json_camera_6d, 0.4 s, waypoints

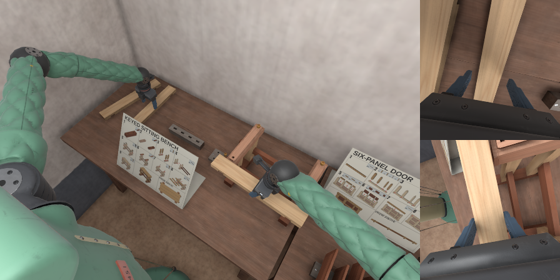R 179 181 996, -24 37 90, 62 -66 43, 58. L -345 -207 1502, 0 55 84, 82 47 -31, 78. Base. Camera 1193, -1 -55 -83
{"right": {"position": [0.179, 0.181, 0.996], "rotation": [-0.749, -0.659, 0.069, 0.618, -0.657, 0.432], "gripper": 0.058}, "left": {"position": [-0.345, -0.207, 1.502], "rotation": [0.565, -0.690, 0.452, 0.825, 0.471, -0.313], "gripper": 0.078}, "base": [0.000, 0.000, 0.000]}

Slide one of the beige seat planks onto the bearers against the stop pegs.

{"right": {"position": [0.190, 0.170, 1.004], "rotation": [-0.749, -0.660, 0.068, 0.618, -0.657, 0.432], "gripper": 0.048}, "left": {"position": [-0.345, -0.207, 1.502], "rotation": [0.565, -0.690, 0.452, 0.825, 0.471, -0.313], "gripper": 0.078}, "base": [0.000, 0.000, 0.000]}
